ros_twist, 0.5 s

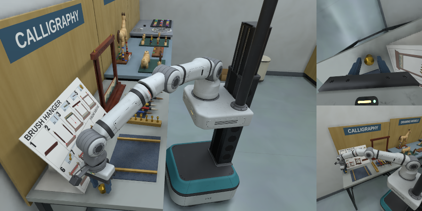R 630 495 27, -1 0 -100, 85 -52 -1, 47. Base. Camera 508 957 687, -14 -82 -56, -99 16 2

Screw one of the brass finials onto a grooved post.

twist: {linear: {x: -0.001, y: 0.000, z: -0.003}, angular: {x: 0.00, y: 0.00, z: 0.00}}
gripper: {position: 0.007}
cmd_vel: {linear: {x: 0.000, y: 0.000}, angular: {z: 0.000}}
